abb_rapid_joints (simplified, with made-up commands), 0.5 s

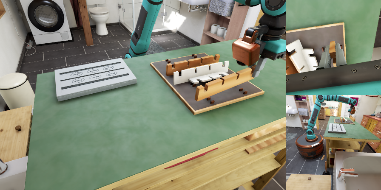R joints -35 20 77 1 83 95, 715 457 942, 0 1 -100, 87 49 0, 12. Base. Camera 1261 112 1253, -79 -4 -62, -5 100 0
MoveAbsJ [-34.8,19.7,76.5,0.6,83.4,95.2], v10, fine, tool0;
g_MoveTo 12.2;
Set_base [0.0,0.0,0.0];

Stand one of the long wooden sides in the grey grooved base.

MoveAbsJ [-34.8,19.7,73.8,0.4,86.2,95.3], v30, fine, tool0;
g_MoveTo 0.0;
